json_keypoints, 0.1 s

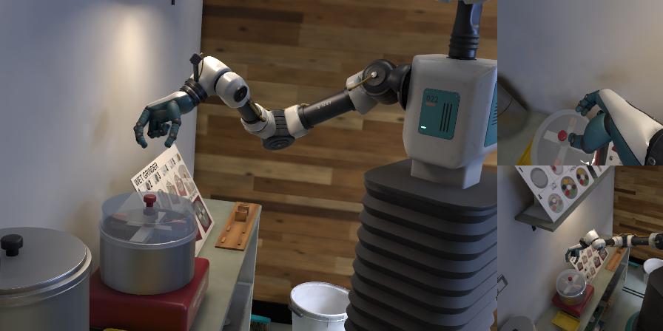R 546 -452 395, 49 40 -77, 57 -82 -6, 42, tips 15 18 124, 23 75 125, 7 75 125, -10 41 65, -21 39 60. Base. Camera 1302 514 692, -72 -64 -27, -68 73 8
{"arm": {"points": [486.4, -500.1, 487.6, 527.8, -426.2, 397.0, 563.3, -477.1, 393.0], "thumb": [14.9, 17.9, 124.1], "index": [23.5, 75.1, 125.3], "middle": [6.5, 74.9, 125.0], "ring": [-9.7, 40.6, 65.2], "little": [-21.3, 39.3, 59.6]}, "base": [0.0, 0.0, 0.000]}

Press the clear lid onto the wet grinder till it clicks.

{"arm": {"points": [483.6, -502.3, 494.6, 524.7, -428.0, 404.3, 560.5, -479.0, 400.2], "thumb": [15.3, 17.3, 124.6], "middle": [6.6, 75.0, 125.0], "ring": [-9.7, 39.9, 65.5], "little": [-21.1, 39.3, 59.6]}}
